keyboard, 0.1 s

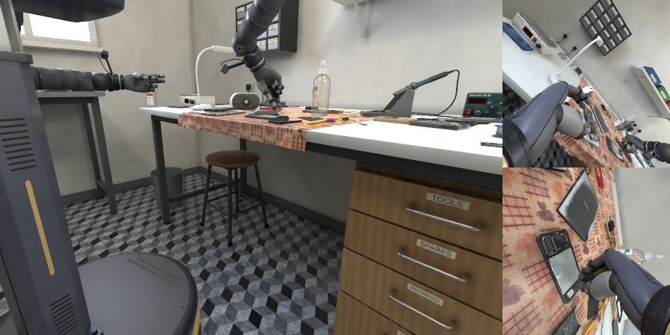R 82 49 915, 39 88 -28, 41 11 91, 2, tips 13 37 124, 24 53 125, 5 55 125, -10 43 56, -22 42 51. L -382 -48 1110, 97 0 -24, -24 0 -97, 35, tips 15 -22 124, 24 -72 125, 6 -72 125, -10 -40 66, -22 -39 59. Base. Camera 856, 0 29 96, 100 0 0

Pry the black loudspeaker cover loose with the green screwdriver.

R> a1 f1 w2 k2 l2 x2 L> x1
